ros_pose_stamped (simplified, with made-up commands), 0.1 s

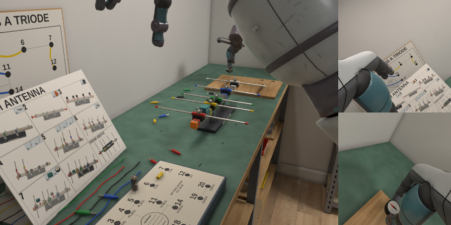R 789 -747 69, 1 -1 -100, 31 -95 1, 17, tips 21 31 153, 23 84 155, 9 54 83. L 625 548 452, 42 -7 -91, -89 16 -42, 119, tips 21 14 152, 30 -130 154, 6 -130 154. Base. Camera 286 1056 498, 42 -83 -37, -89 -45 0
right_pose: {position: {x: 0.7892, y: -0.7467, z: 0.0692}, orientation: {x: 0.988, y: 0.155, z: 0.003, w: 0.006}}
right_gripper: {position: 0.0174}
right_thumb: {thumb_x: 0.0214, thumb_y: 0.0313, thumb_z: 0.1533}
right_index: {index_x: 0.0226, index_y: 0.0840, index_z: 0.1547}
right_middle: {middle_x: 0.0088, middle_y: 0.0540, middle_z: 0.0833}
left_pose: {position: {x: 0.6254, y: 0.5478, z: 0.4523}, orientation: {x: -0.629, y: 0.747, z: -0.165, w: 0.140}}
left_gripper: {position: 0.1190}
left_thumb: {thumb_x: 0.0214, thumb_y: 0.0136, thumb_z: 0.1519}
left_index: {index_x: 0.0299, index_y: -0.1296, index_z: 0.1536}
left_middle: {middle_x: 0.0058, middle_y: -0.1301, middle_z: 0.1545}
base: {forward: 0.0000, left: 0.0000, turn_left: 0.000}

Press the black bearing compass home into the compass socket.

right_pose: {position: {x: 0.7823, y: -0.7200, z: 0.0917}, orientation: {x: 0.974, y: 0.226, z: 0.003, w: 0.003}}
right_gripper: {position: 0.0024}
right_thumb: {thumb_x: 0.0223, thumb_y: 0.0415, thumb_z: 0.1513}
right_index: {index_x: 0.0238, index_y: 0.0738, index_z: 0.1525}
right_middle: {middle_x: 0.0088, middle_y: 0.0538, middle_z: 0.0806}
left_pose: {position: {x: 0.6252, y: 0.5476, z: 0.4522}, orientation: {x: -0.629, y: 0.747, z: -0.165, w: 0.140}}
left_thumb: {thumb_x: 0.0214, thumb_y: 0.0135, thumb_z: 0.1519}
